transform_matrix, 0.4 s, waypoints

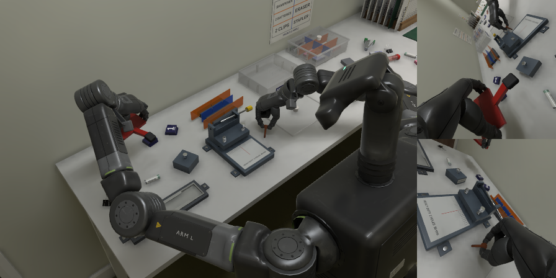R 515 -180 41, -1 2 -100, 86 50 0, 2, tips 15 35 124, 16 59 126, 6 45 64, -10 42 58, -22 41 52. L 688 221 157, 32 5 -95, -17 98 0, 86, tips 15 5 125, 24 -96 125, 6 -95 125, -10 -43 56, -22 -41 51. Base. Camera -125 517 869, 59 -42 -69, -61 -79 -5
right matrix: -0.503 0.864 -0.013 0.515 0.864 0.503 0.018 -0.180 0.022 -0.002 -1.000 0.041; gripper: 0.002; thumb: 0.015 0.035 0.124; index: 0.016 0.059 0.126; middle: 0.006 0.045 0.064; ring: -0.010 0.042 0.058; little: -0.022 0.041 0.052
left matrix: -0.930 -0.174 0.322 0.688 -0.165 0.985 0.054 0.221 -0.327 -0.003 -0.945 0.157; gripper: 0.086; thumb: 0.015 0.005 0.125; index: 0.024 -0.096 0.125; middle: 0.006 -0.095 0.125; ring: -0.010 -0.043 0.056; little: -0.022 -0.041 0.051
base: 0.000 0.000 0.000

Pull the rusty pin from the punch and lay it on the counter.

right matrix: -0.488 0.865 0.118 0.522 0.841 0.502 -0.202 -0.192 -0.233 0.000 -0.972 0.018; gripper: 0.000; thumb: 0.016 0.044 0.122; index: 0.017 0.051 0.123; ring: -0.011 0.042 0.058; little: -0.021 0.041 0.052
left matrix: -0.931 -0.174 0.322 0.688 -0.166 0.985 0.054 0.221 -0.326 -0.003 -0.945 0.158; gripper: 0.071; thumb: 0.017 -0.041 0.123; index: 0.022 -0.070 0.125; middle: 0.006 -0.071 0.122; ring: -0.011 -0.042 0.056; little: -0.021 -0.041 0.052
